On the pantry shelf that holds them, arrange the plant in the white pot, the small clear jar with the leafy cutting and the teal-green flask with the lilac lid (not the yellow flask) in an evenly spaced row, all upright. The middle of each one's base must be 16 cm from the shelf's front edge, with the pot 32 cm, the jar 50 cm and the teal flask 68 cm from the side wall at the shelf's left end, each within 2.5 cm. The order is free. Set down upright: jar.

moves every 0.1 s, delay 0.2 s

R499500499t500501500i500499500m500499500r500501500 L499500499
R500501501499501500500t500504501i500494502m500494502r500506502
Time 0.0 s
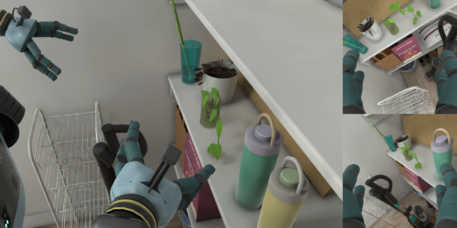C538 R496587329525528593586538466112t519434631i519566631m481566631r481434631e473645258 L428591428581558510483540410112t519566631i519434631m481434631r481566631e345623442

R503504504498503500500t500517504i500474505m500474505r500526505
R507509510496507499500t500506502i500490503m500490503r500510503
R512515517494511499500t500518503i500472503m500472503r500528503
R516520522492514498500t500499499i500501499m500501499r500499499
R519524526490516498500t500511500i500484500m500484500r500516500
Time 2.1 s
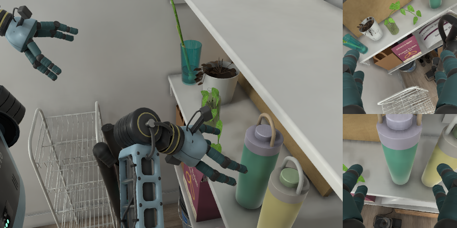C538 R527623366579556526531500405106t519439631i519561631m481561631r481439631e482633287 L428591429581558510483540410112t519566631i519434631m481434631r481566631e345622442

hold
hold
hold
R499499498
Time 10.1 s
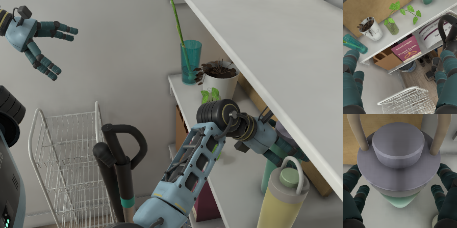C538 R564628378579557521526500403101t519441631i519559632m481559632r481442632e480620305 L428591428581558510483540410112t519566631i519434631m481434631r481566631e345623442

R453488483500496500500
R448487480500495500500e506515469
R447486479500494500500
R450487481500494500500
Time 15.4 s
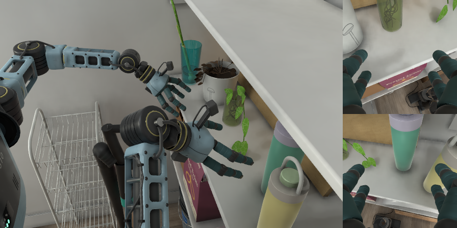C538 R529619367576556533539500408101t519441631i519559632m481559632r481442632e482631285 L508651459578561484480500402093t519555631i519446631m481446631r481554631e389613463

L525505493500488499500t500496500i500503500m500503500r500497500
L535507491500484499500t500490501i500515501m500515501r500485501
L543507491500481498500t500501499i500498499m500498499r500502499
L547507491501480498500
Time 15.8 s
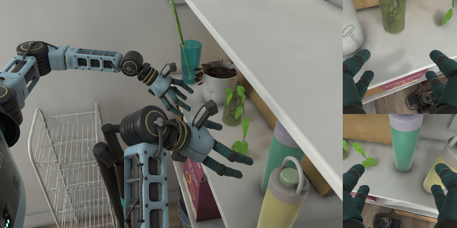C538 R528619367576556533539500408101t519441631i519559632m481559632r481442632e482631285 L515653457579561493492500400081t519549632i519452632m481452632r481548632e395614463

L549507491501480497500e553503491
L549506493501481497500t500502500
L545505495501484497500r500502500
L540504497501487498500
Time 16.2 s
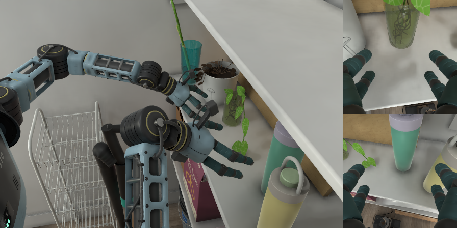C538 R529619367576556533539500408101t519441631i519559632m481559632r481442632e482631285 L530656455580559510512500401084t519550631i519450631m481450631r481550631e413615460

L532504499500491499500
R499499499 L526502501500493499500
L521501502
L517500503
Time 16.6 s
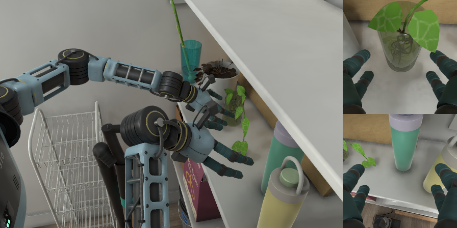C538 R529619367576556533539500408101t519441631i519559632m481559632r481442632e482631285 L545658455578558522527500404085t519551631i519450631m481450631r481551631e426617454

hold
L504499500
hold
hold
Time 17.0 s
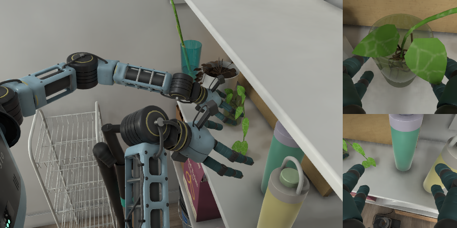C538 R529619367576556533539500408101t519441631i519559632m481559632r481442632e482631285 L550658455578558523529500404085t519551631i519450631m481450631r481551631e431618452

hold
Lt500488500i500512500m500512500r500488500
hold
Lt500488500i500512500m500512500r500489500
Lt500488500i500512500m500512500r500489500
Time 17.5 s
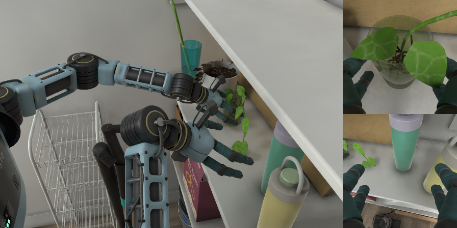C538 R529619367576556533539500408101t519441631i519559632m481559632r481442632e482631285 L550658455578557524529500404075t519545631i519454631m481454631r481547631e431618452

Lt500497500i500502500m500502500r500497500
Lt500495499i500510499m500508499r500491499
Lt500488498i500520497m500517497r500484497
Lt500483497i500527495m500524495r500477495
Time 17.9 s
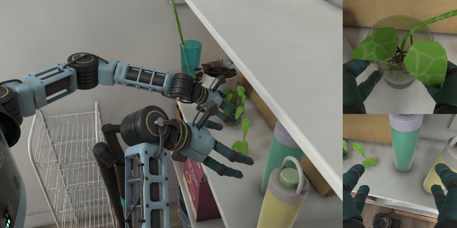C538 R529619367576556533539500408101t519441631i519559632m481559632r481442632e482631285 L550658456578557524529500404061t519538631i519461631m481463631r481536631e431618452

L499496498r500479496
L500490497m500521496
L501485492500501500500
L503482483500503500500
